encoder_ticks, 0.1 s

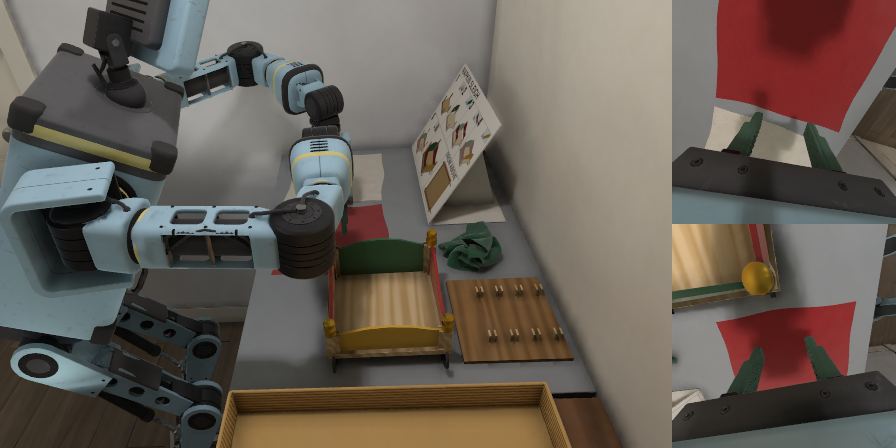R joints 118 21 -89 102 -93 91 -2, 474 -49 861, 0 -1 -100, -99 14 0, 56. L joints 125 35 -98 101 93 -84 -33, 516 156 861, -1 0 -100, -99 13 1, 57. Torso joints 354. Base. Camera 351 -964 1527, 12 81 -58, 98 -20 -7
3389,2291,1032,3207,995,3079,2028,56,3468,2450,934,3192,3102,1091,1676,57,354,0,0,2048

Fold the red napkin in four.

3374,2294,1023,3216,978,3068,2086,56,3451,2446,929,3182,3087,1102,1620,57,354,0,0,2048
